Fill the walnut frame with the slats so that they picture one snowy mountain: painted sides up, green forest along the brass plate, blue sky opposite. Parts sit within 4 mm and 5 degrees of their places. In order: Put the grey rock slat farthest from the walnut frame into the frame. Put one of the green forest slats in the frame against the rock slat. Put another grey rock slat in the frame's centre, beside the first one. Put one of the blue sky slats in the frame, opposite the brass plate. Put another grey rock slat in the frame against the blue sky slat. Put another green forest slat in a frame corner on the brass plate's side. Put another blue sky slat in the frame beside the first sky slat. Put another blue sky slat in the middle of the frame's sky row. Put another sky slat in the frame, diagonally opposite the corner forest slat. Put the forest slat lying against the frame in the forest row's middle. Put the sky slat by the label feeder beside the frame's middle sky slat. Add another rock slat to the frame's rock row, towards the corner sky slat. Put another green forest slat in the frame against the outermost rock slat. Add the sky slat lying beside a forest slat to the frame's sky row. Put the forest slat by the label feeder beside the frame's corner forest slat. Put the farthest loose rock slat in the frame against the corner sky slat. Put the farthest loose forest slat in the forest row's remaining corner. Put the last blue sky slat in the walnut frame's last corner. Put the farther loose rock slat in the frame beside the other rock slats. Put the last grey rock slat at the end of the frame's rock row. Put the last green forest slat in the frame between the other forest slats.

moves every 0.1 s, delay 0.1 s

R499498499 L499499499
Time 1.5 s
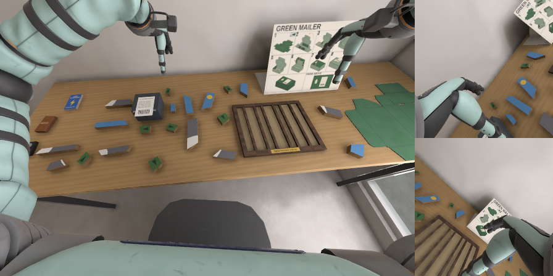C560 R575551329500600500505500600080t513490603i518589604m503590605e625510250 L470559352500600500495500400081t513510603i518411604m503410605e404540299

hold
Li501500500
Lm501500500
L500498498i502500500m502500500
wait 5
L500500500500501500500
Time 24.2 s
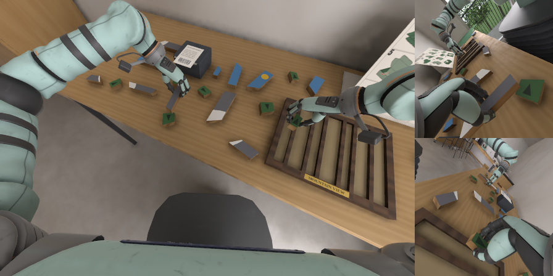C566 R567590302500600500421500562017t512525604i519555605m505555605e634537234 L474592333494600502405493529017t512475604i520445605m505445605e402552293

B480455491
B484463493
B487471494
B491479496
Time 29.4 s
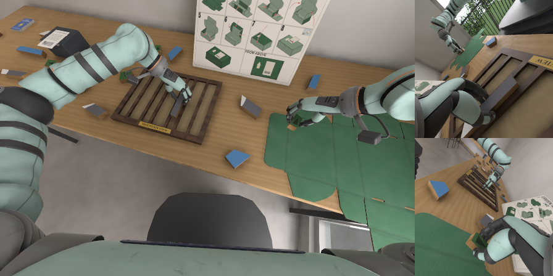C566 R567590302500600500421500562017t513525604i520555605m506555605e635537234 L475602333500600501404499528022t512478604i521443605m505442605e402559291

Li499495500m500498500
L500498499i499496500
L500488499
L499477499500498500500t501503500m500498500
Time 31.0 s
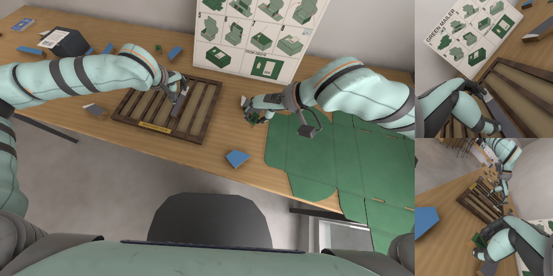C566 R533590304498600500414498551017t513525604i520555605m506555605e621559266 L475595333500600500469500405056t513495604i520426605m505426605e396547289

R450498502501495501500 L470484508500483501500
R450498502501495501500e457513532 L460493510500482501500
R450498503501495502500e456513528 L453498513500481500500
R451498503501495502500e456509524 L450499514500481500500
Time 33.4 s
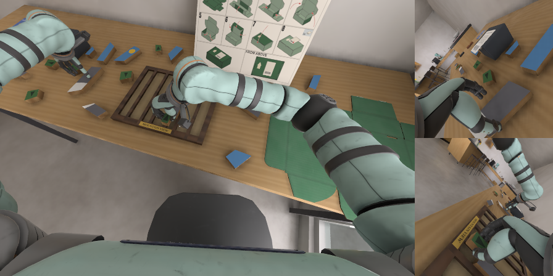C566 R468595309493600502405493529017t513525604i520555605m506555605e564570294 L373599363500600500595500468056t513495604i520426605m505426605e388545281

hold
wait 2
R502498499 L502497499
L503497499
hold
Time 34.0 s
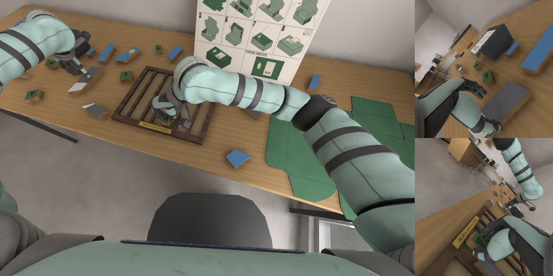C566 R468595309493600502405493529017t513525604i520555605m506555605e564570294 L373599364500600500595500468056t513495604i520426605m505426605e388545281

hold
hold
R502502498501499500500 L502505498
R503505498502498501500 L503511498t500496500i500503500m500503500
R503506499502498501500 L502511498t500490500i500509500m500508500
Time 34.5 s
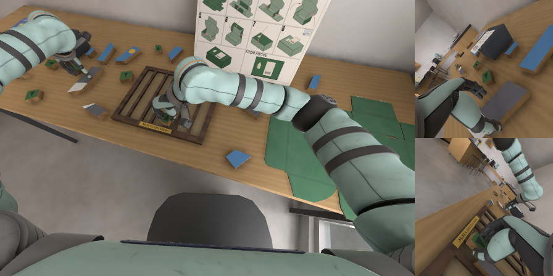C566 R468596309493600503405493529017t513525604i520555605m506555605e565570294 L374600364500600500595500468056t513495604i520426605m505426605e388545281

R502507499t501514496m499492497 L501507498t500488500i500512500m500512500
R502506500 Lt500497500i500501500m500501500
R502504502 Lt500493500i500501500m500501500
R501503502 Lt501487498i500504499m500504498
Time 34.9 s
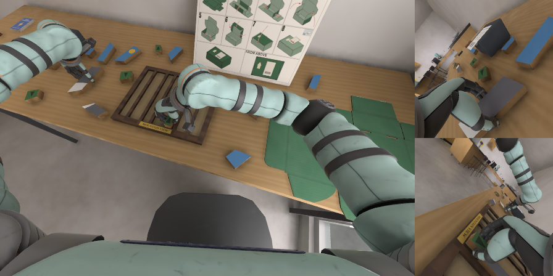C566 R469599309493600504404492527017t513525604i520555605m505554605e566573293 L374604363500600500595500468043t513489605i520433605m506433605e388547281

R501502500 Lt501484497i500507499m500507498
R503501499 Lt501484497i499509499m500509498
R504500498 Lt501484497i499510499m499510498
R502500499499500497500
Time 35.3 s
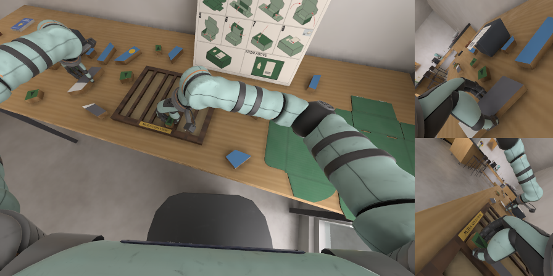C566 R469601310493600504404492527017t513525604i520555605m505554605e566574292 L374604363500600500595500468041t513486604i520432605m506432605e388547281

R500501499499500495500t500511497i500495499m500494498
R499501498499501495500t500503499i500498499m500498499
R499500497499500497500t500499500i499500500m500501500
R499499497t500498500i500501500
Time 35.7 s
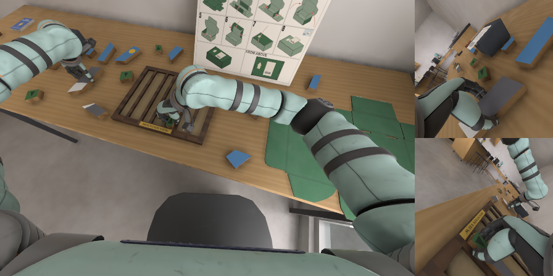C566 R469602310498600503404497528018t513525604i520555605m505555605e564572293 L374604363500600500595500468041t513486604i520433605m505433605e389547281

Rt500498500i500502500m500502500
Rt501498500i500502500m500502500
Rt501494500i500505500m500505500
Rt501493500i500504500m500504500
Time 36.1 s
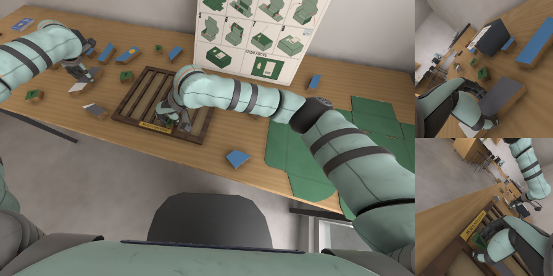C566 R469602309499600502404498527022t512523604i520557605m505557605e564571293 L374604363500600500595500468041t513487604i520433605m505433605e388547281

Rt500493500
hold
R501490499t500499500 L501486499
R501477499i500502500m500501500 L501469499500501501500
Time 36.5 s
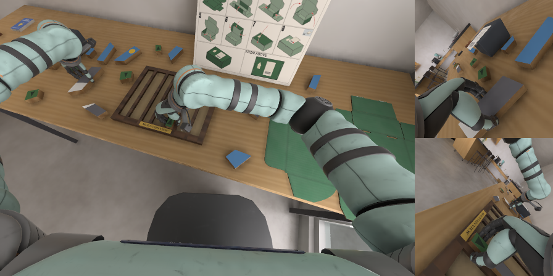C566 R469602309499600502404498527032t513516604i520561605m505561605e564571293 L374604363500600500595500468041t513487604i520433605m505433605e388547281

R508471501500501500500t500499500i500503500m500503500 L501471498500515501500m500508499
R517473503 L501486497500533500500e482491479
R527482507500502500500 L501495498500544499500e481492476
R536492511500503499500 L501498499500547499500
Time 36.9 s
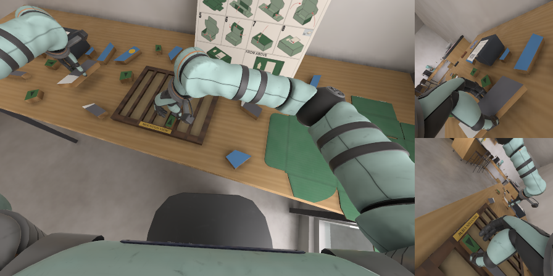C566 R472591310499600502404498528035t513515604i520564605m505563605e566565296 L374595363499600500584500446041t513487604i520433605m505433605e384542276

R544497514500503499500 L501498499501547500500
R548499515499502500500e538505489 L500498498501547500500
R549499515499502500500 L500498498501547499500
R549499515500503500500 L500498499501547499500
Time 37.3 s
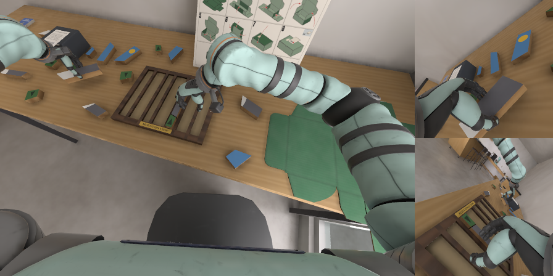C566 R490590317499600502405498532036t513515604i520564605m505564605e582564293 L374595363499600499528499404041t513487604i520433605m505433605e378541267

R549499516500503499500 L499498500501547500500
R549499516499502499500 L500498500500547500500
R549499516499503500500 L508491496500537499500
R549499515500503500500 L519482493500523499500
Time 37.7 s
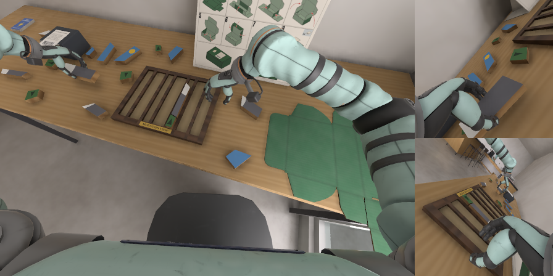C566 R512590324499600502407499536036t513515604i520564605m505564605e598564286 L374595364499600500459500409041t513487604i520433605m505433605e382548273

R550499514500503499500 L530482489500517500500
R549498514 L539490485500518500500
R548498515500502500500 L545497484500519499500
R548499516500503500500e515500486 L550499484499519499500
